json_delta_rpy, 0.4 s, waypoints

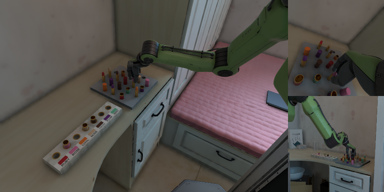R 471 -430 70, 0 0 -100, 56 -83 0, 15, tips 15 31 124, 24 61 126, 6 62 126, -10 40 66. Camera 370 276 601, 5 -74 -67, -99 -12 6

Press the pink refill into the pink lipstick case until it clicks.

{"arm": {"position": {"x": 0.1, "y": -0.2, "z": -14.4}, "rotation": {"roll": 0.0, "pitch": 0.0, "yaw": 2.0}, "grip": 0.00, "thumb": {"thumb_x": 0.1, "thumb_y": 5.0, "thumb_z": 0.0}, "index": {"index_x": 0.1, "index_y": -9.0, "index_z": 0.1}, "middle": {"middle_x": 0.0, "middle_y": -7.7, "middle_z": 0.0}, "ring": {"ring_x": 0.0, "ring_y": 0.2, "ring_z": 0.5}}}
